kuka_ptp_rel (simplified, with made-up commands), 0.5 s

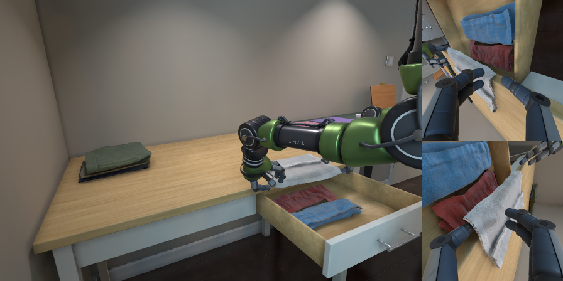R joints 4 -5 88 18 -77 -76, 473 -104 837, 31 79 -53, 19 49 85, 42, tips 0 -29 145, 12 30 146, -12 30 146. L joints 13 -11 97 10 -68 -106, 450 179 843, 24 -71 -67, 24 71 -66, 29, tips 0 24 146, 12 -22 147, -12 -22 146. Torso joints 733. Base. Camera -130 625 1184, 89 -37 -26, -39 -92 -5

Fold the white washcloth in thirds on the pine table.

R: PTP_REL {A1 -0.88, A2 0.77, A3 0.46, A4 -2.77, A5 -3.38, A6 -2.97}
R: GRIP(28.3)
R: SET_thumb({thumb_x 0.0, thumb_y 5.0, thumb_z 0.2})
R: SET_index({index_x 0.0, index_y -5.3, index_z 0.3})
R: SET_middle({middle_x 0.0, middle_y -4.8, middle_z 0.3})
L: PTP_REL {A1 0.04, A2 0.00, A3 0.06, A4 0.01, A5 -0.07, A6 -0.03}
L: GRIP(29.8)
